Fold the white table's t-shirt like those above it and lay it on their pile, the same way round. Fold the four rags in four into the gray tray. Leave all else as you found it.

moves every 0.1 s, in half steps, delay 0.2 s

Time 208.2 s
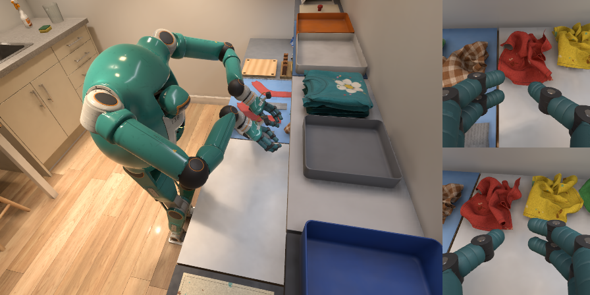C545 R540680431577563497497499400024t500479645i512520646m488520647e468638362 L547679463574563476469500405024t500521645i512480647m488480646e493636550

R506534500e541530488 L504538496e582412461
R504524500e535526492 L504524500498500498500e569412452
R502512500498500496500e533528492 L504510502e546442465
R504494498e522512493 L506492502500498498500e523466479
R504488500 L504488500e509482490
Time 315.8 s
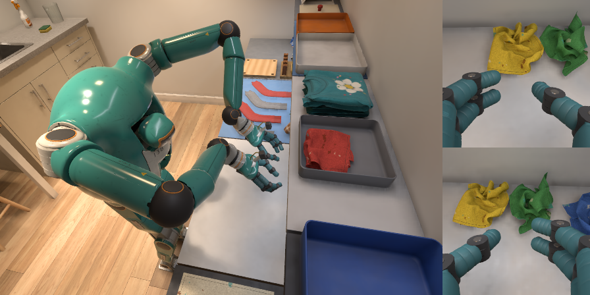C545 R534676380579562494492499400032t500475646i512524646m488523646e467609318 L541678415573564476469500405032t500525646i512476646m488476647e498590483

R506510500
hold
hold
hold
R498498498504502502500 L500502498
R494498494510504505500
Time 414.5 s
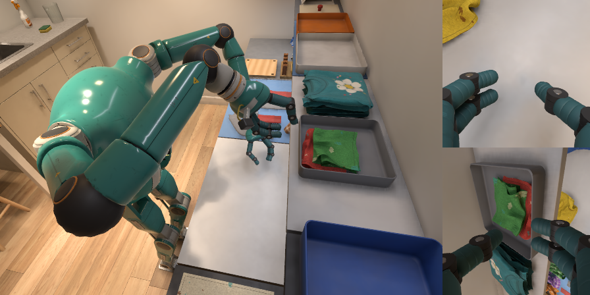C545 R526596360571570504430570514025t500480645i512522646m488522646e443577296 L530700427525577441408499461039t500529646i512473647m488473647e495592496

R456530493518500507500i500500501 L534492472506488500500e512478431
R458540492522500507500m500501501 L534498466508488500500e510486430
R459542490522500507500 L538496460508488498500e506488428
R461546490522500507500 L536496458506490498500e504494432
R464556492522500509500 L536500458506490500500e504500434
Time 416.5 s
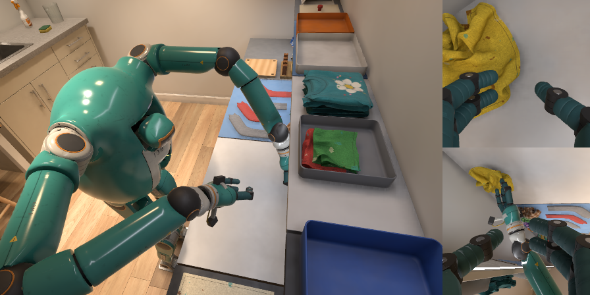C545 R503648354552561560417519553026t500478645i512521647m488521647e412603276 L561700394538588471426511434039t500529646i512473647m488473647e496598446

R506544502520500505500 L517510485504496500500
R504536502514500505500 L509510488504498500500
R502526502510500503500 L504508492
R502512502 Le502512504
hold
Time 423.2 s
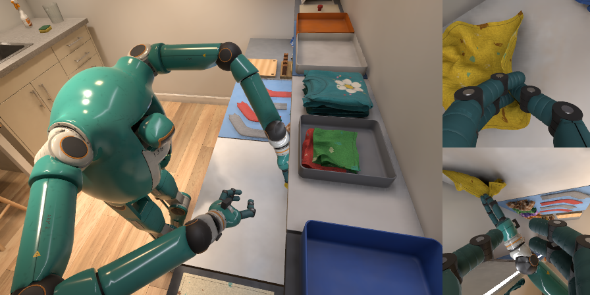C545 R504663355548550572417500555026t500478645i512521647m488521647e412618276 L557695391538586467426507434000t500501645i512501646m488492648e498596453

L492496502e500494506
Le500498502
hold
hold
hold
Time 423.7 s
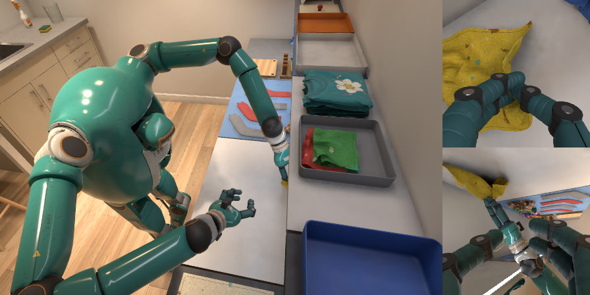C545 R504663355548550572417500555026t500478645i512521647m488521647e412618276 L555692392538586465425507434000t500501645i512501646m488492648e498592455

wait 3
L494496502498498502500
L486492503e499488512
L476484507496498504500e501480522
L467478508496496506500e500476530
L463472510494496508500e500474538
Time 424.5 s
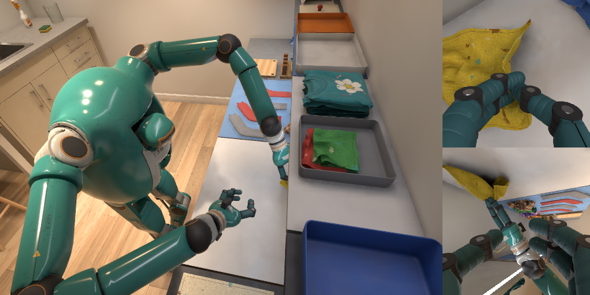C545 R504663355548550572417500555026t500478645i512521647m488521647e412618276 L553691392538585465425505434000t500501645i512501646m488492648e498590456

L459466510494496508500e499476546
L457466510494494508500e499480550
L461464510494494508500
L465464510494496508500
L465460508492496508500
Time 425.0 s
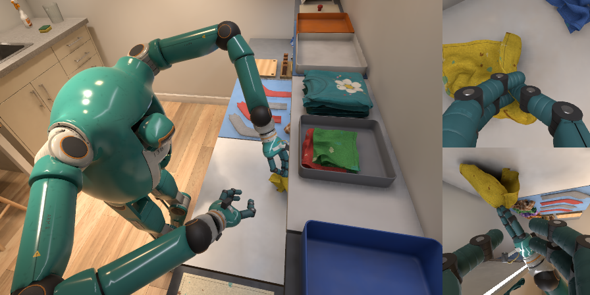C545 R504663355548550572417500555026t500478645i512521647m488521647e412618276 L541682395534586461429496430000t500501645i512501646m488492648e497583469

L465462508491494510500
L467460508493494510500
L469458508493492512500
L469456508493492512500
L469456508493492514500
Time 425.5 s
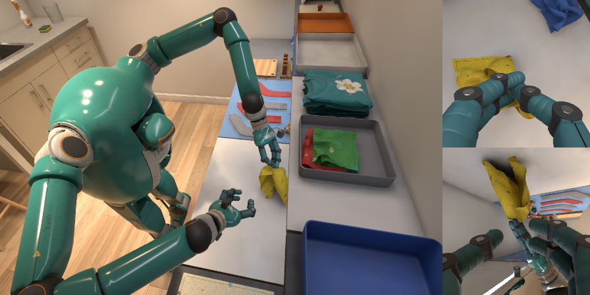C545 R504663355548550572417500555026t500478645i512521647m488521647e412618276 L533672397530585457433486427000t500501645i512501646m488492648e495576476

L471454508493492514500
L476452507491492512500
L478450507491492512500e482476529
L480452507493492514500
L482450505493492514500
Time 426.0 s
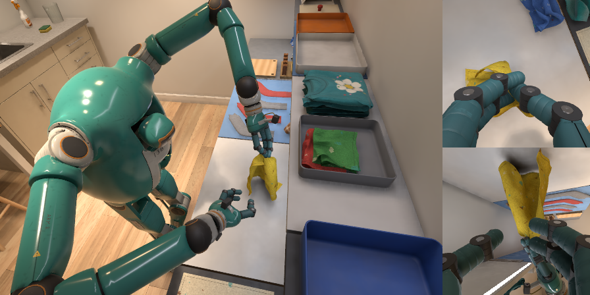C545 R504663355548550572417500555026t500478645i512521647m488521647e412618276 L525658399523585452442473423000t500501645i512501646m488493648e490568486

L486452503491492512500
L488450503491494512500
L488450505491494512500
L490450505489494511500
L492448504489494511500
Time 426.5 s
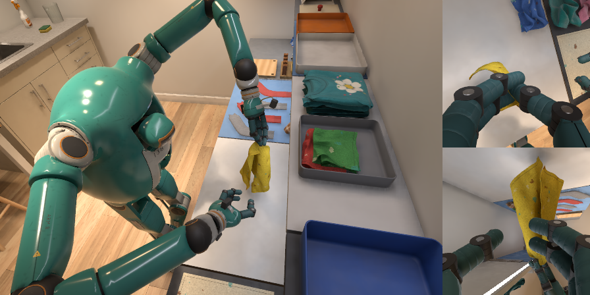C545 R504663355548550572417500555026t500478645i512521647m488521647e412618276 L521645400518584448451462422000t500501645i512501646m488493648e487566493

L492448502489494511500
L494452502491494510500
L496458502491496510500
L498466500494496508500
L500478502496498504500
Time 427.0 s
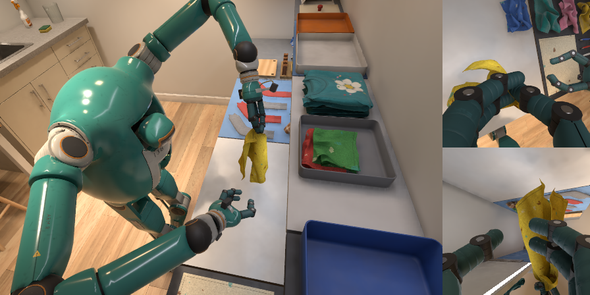C545 R504663355548550572417500555026t500478645i512521647m488521647e412618276 L519632401513580441459450423000t500501645i512501646m488493648e484565501

hold
L500498500
hold
hold
hold
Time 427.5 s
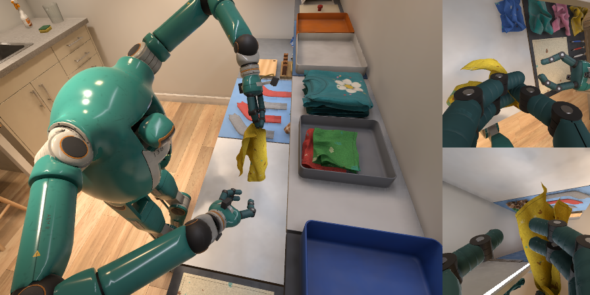C545 R504663355548550572417500555026t500478645i512521647m488521647e412618276 L519627401512579439461447424000t500501645i512501646m488493648e483565503

hold
hold
hold
hold
hold
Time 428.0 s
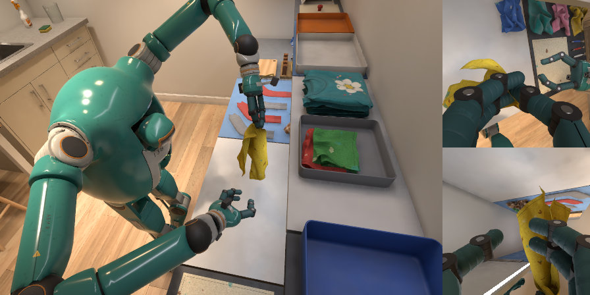C545 R504663355548550572417500555026t500478645i512521647m488521647e412618276 L519627401512579439461447424000t500501645i512501646m488493648e483565503

hold
hold
hold
hold
hold
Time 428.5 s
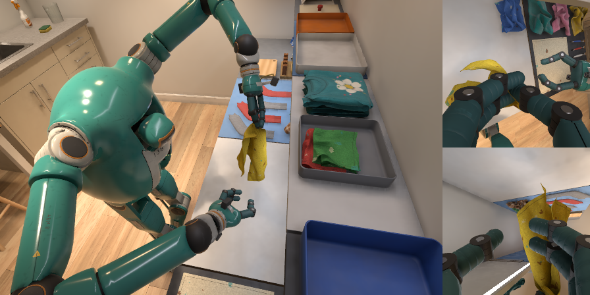C545 R504663355548550572417500555026t500478645i512521647m488521647e412618276 L519627401512579439461447424000t500501645i512501646m488493648e483565503

hold
hold
hold
hold
hold
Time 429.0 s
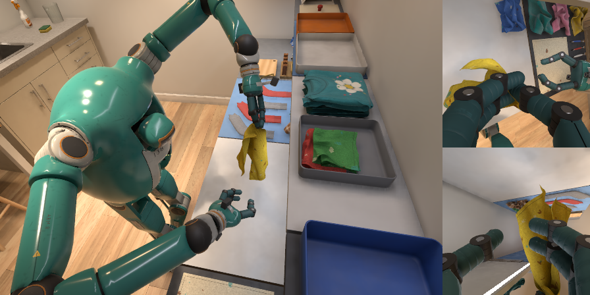C545 R504663355548550572417500555026t500478645i512521647m488521647e412618276 L519627401512579439461447424000t500501645i512501646m488493648e483565503

hold
hold
hold
hold
hold
hold
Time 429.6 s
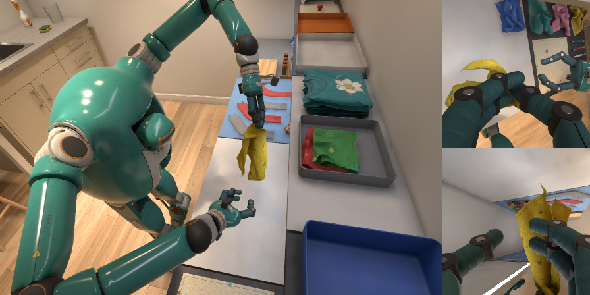C545 R504663355548550572417500555026t500478645i512521647m488521647e412618276 L519627401512579439461447424000t500501645i512501646m488493648e483565503

hold
hold
hold
hold
hold
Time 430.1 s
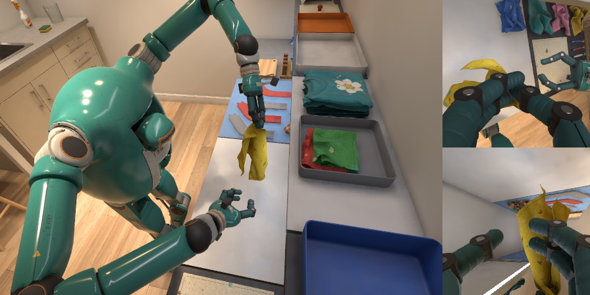C545 R504663355548550572417500555026t500478645i512521647m488521647e412618276 L519627401512579439461447424000t500501645i512501646m488493648e483565503

hold
hold
R498504506
R497510512
R497514522500498500500
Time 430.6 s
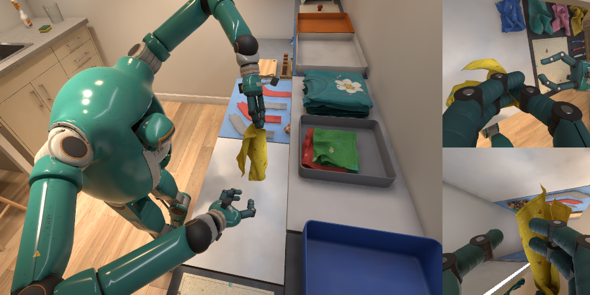C545 R504663355548550572417500555026t500478645i512521647m488521647e412618276 L519627401512579439461447424000t500501645i512501646m488493648e483565503

R494518530
R494522536500498500500
R494524540500498500500e524506507
R494524542500496500500e525504509 Le498494498
R496522542
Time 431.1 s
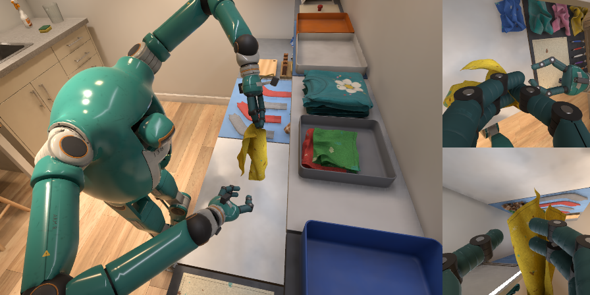C545 R503668362547550573416500554026t500478645i512521647m488521647e415620277 L519627401512579439461447424000t500501645i512501646m488493648e483565503

R497520544500498500500
R497522544500498500500
R499518544500496500500
R501516544500496500500
R502516540
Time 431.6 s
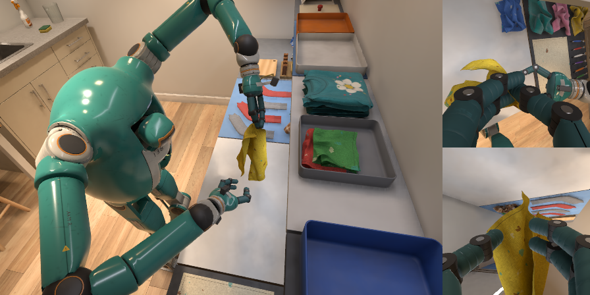C545 R502674374545550574415500552026t500478645i512521647m488521647e423622281 L519628401511579439461447424000t500501645i512501646m488493648e482565503

R502512536500498500500
R500508528
R501506518500498500500
hold
hold
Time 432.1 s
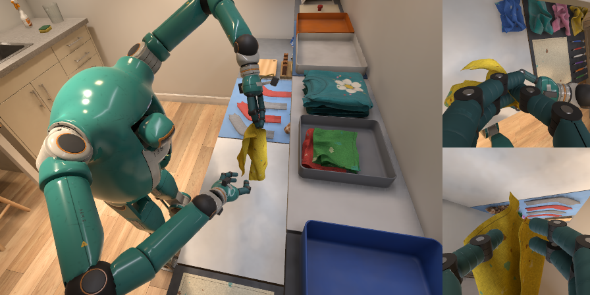C545 R502677384543550575413501550026t500478645i512521647m488521647e430626285 L519627401512579439461447424000t500501645i512501646m488493648e482564503

R500500500
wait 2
R502500502
R502500506
R503500512
R505500516e514502507
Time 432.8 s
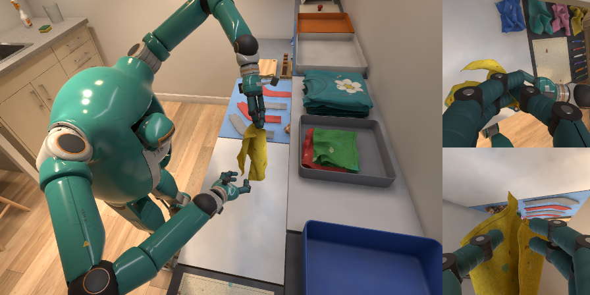C545 R502677385543550575413501549026t500478645i512521647m488521647e430627285 L519627401512579439461447424000t500501645i512501646m488493648e482564503

R507500516
R507500518
R505500520
R503500522
R503500522
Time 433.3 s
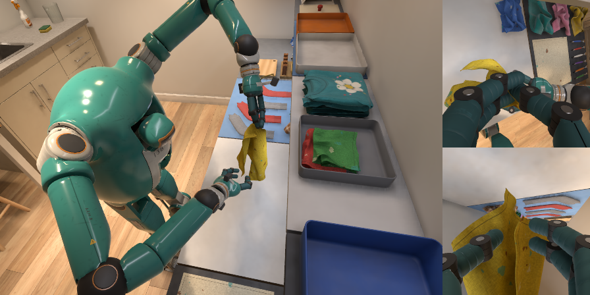C545 R504677389543550575413501549026t500478645i512521647m488521647e434628287 L519627401512579439461447424000t500501645i512501646m488493648e482565503

R503500520
R501500518
R499498516
R497500512
R495500510
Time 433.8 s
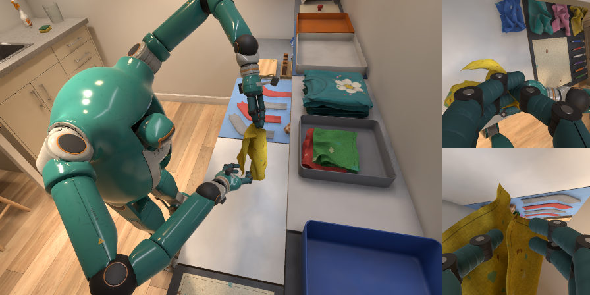C545 R504677394543550575413501549026t500478645i512521647m488521647e436633291 L519627401512579439461447424000t500501645i512501646m488493648e482565503

hold
hold
hold
hold
hold
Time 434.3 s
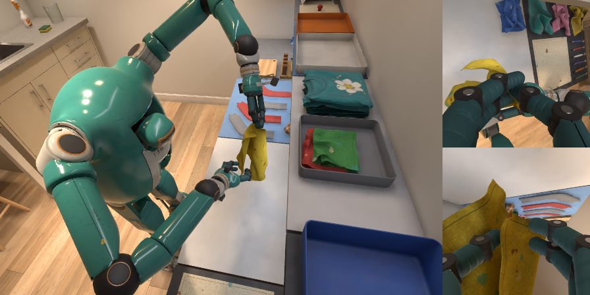C545 R503677397543550575413501549026t500478645i512521647m488521647e436635291 L519627401512579439461447424000t500501645i512501646m488493648e482565503

hold
hold
hold
hold
hold
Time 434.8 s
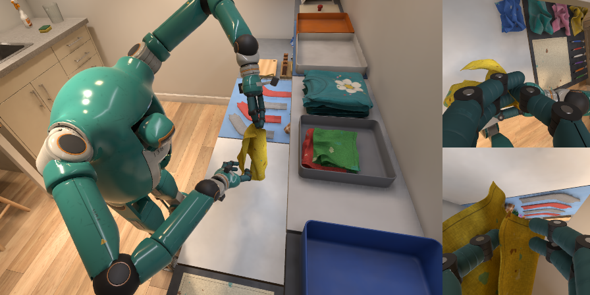C545 R504677396543550575413501549026t500478645i512521647m488521647e436635291 L519627401512579439461447424000t500501645i512501646m488493648e482565503

hold
hold
hold
hold
hold
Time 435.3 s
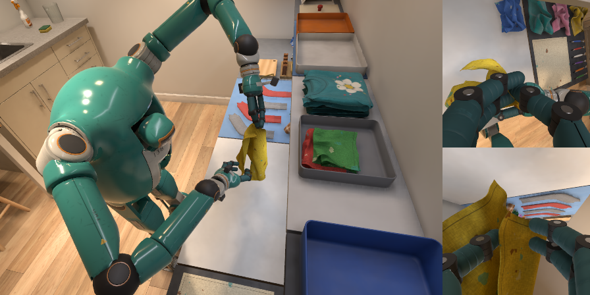C545 R504677396543550575413501549026t500478645i512521647m488521647e436635291 L519627401512579439461447424000t500501645i512501646m488493648e482565503

hold
hold
hold
hold
hold
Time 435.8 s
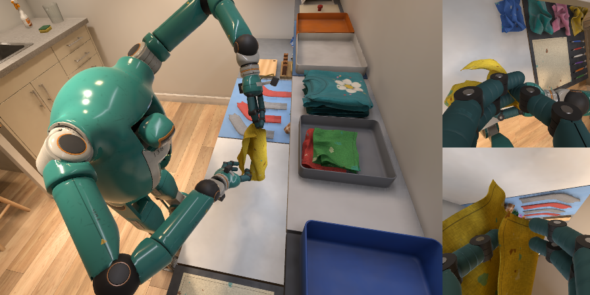C545 R504677396543550575413501549026t500478645i512521647m488521647e436635291 L519627401512579439461447424000t500501645i512501646m488493648e482565503

hold
Rt500502500i500498500m500498500
Rt500505500i500495500m500495500
Rm500495500
Rt500505500i500495500m500495500
Rt500505500i500495500m500494500
Rt500505500i500495500m500495500
Rt500505500i500495500m500494500
Rt500505500i500495500m500494500
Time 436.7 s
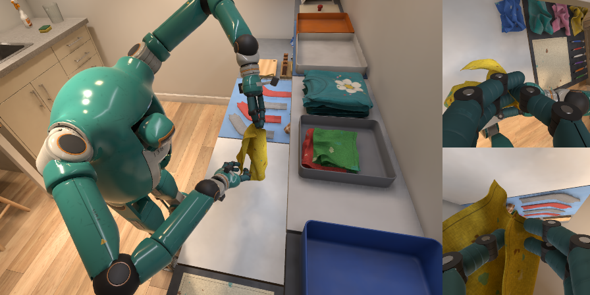C545 R504677396543550575413501549014t500484645i512515647m488515647e436635291 L519627401512579439461447424000t500501645i512501646m488493648e482565503

Rt500505500i500495500m500494500
Rt500505500i500495500m500494500
Rt500505500i500495500m500494500
Rt500505500i500495500m500494500
Rt500506500i500494500
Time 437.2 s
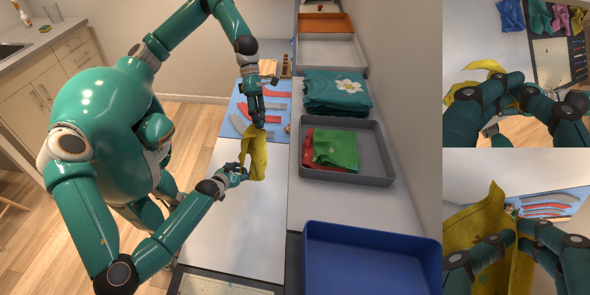C545 R504677396543550575413501549000t500492645i512508647m488506647e436635291 L519627401512579439461447424000t500501645i512501646m488493648e482565503

Rt500504499i500495499m500496498
Rt500516492i500488494m500485493
Rt500527484i500479489m500477488
Rt500532478i500474485m500472484
hold
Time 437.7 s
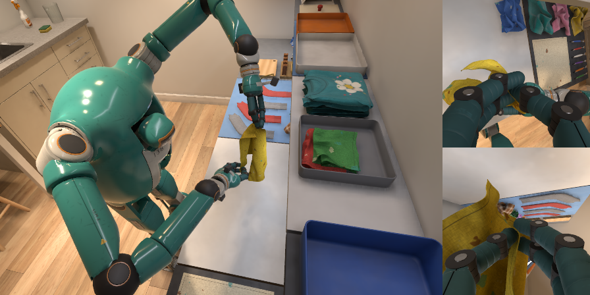C545 R504677396543550575413501549000t500493647i512505648m488505648e436635291 L519627401512579439461447424000t500501645i512501646m488493648e482565503

Ri500476486
Rt500530480
hold
hold
hold
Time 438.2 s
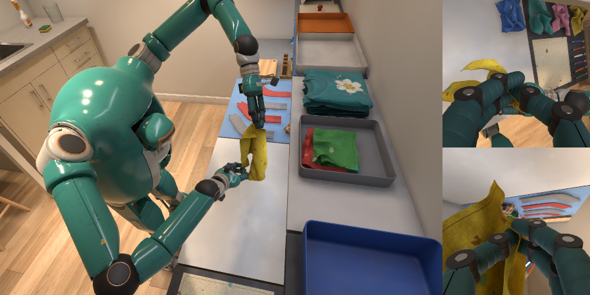C545 R504677396543550575413501550000t500495646i512503647m488502647e436635291 L519627401512579439461447424000t500501645i512501646m488493648e482565503

hold
hold
hold
hold
hold
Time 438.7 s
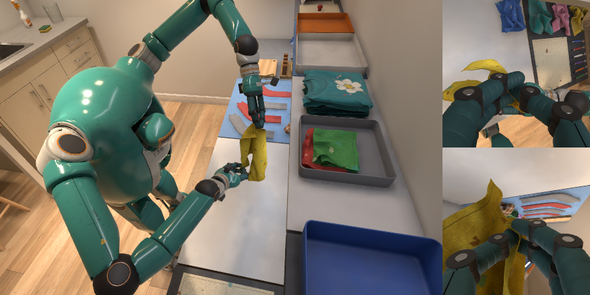C545 R504677396543550575413501550000t500495646i512503647m488502647e436635291 L519627401512579439461447424000t500501645i512501646m488493648e482565503

R498498496496500502500 L500500504
R497494490492498504500 L500500506
R493486482488498503500 L497500510502504500500
R489482477484496505500 L495502514502506500500
R488480473480496507500 L495502518502506500500
R486480471477496509500 L495502520502506498500
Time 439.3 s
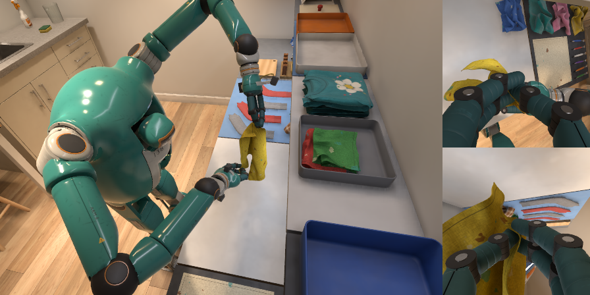C545 R503676394542555573413502549000t500495646i512503647m488502647e437631290 L518627402511579440461448425000t500501645i512501646m488493648e482565504

R486478469478496507500 L493502520502506498500
R486476469478496507500 L493502518502508498500
R486476469475496509500 L493504518502508500500
R486476469475496509500 L491508518502508500500
R484476467476496507500 L491514520502506498500
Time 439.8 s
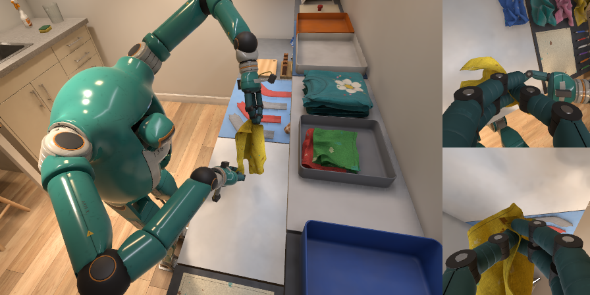C545 R499670386535571561411506545000t500495646i512503647m488502648e438618287 L517628407508580440455450426000t500501645i512501646m488493648e481567508

R482476467478496507500 L489516519502506498500
R482474467477494509500 L489520517502508498500
R484474469475494509500 L489524517502508500500
R484476473476496507500 L487526515502508500500
R485478479476496507500 L485526513502508498500
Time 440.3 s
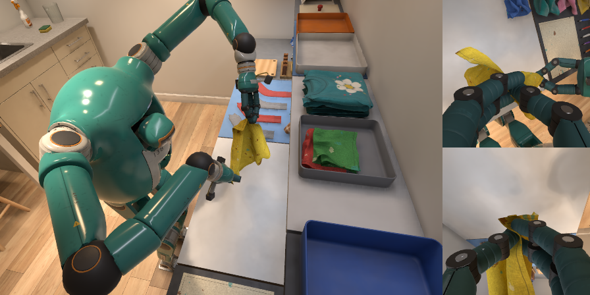C545 R494664376528585546409509539000t500495646i512503647m488503648e438606287 L514632412505581441450452429000t500501645i512501646m488493648e479569512

R485480485476496507500 L485526511502508498500
R486482491477496509500 L483528511502506498500e498502504
R488484495475496509500 L483530509502506498500
R488484495476496507500 L482528507502506498500
R488484497476496507500 L481530509502506500500
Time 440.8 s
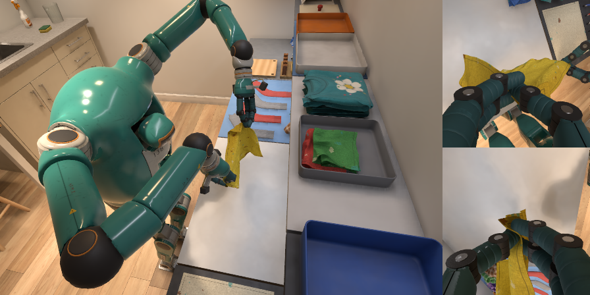C545 R490658370519595524406511533000t500495646i512503646m488503648e443597291 L509640416502582443444454432000t500501645i512501646m488493648e479572515

R488484499475496509500 L479532509502508498500
R488486499475496509500 L478536507502508498500
R488486499478496507500 L478538507502506498500
R488488501478496507500e526474534 L478538507502506498500
R488488501476496507500 L476540507502506498500
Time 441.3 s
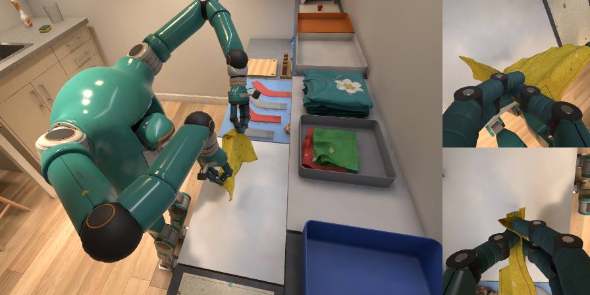C545 R486654369513599503404511526000t500495646i512503646m488503648e451591299 L504649418499583444439456435000t500501645i512501646m488493648e479574516

R490490503478496507500 L478538507502506500500
R490494503482498507500 L480536505502506500500
R494496502486498505500 L486526503
R496496500490498503500 L490516503500502498500
L494508502
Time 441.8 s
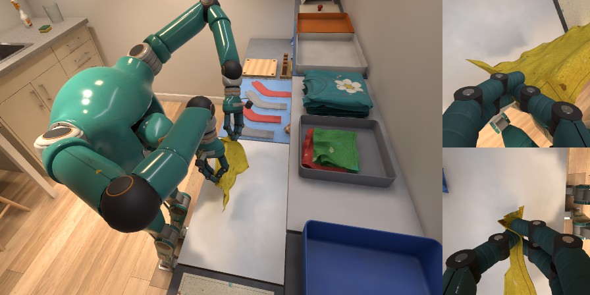C545 R483651369507599485403510521000t500495646i512502646m488503648e456586306 L498658419497584446435457437000t500501645i512501646m488493648e481577516

hold
hold
hold
hold
hold
